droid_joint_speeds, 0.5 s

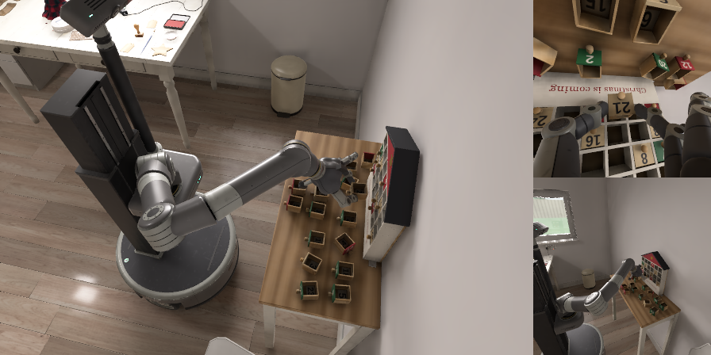R joints 61 64 104 101 -98 65 -68, 742 47 127, 66 28 -70, -24 96 15, 41, tips 0 -34 176, 30 114 166, 0 30 178, -30 111 168. Torso joints 464. Base. Camera 627 -616 1050, -14 56 -81, 97 24 -1

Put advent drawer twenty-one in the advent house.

[-0.07, -0.01, -0.04, -0.08, 0.01, 0.00, -0.04, 0.83, 0.000, 0.000, 0.000, 0.000, 0.000, 0.000, 0.000, 0.000, 0.000, 0.000, 0.000, 0.000, 0.000, 0.000, 0.000, 0.000]
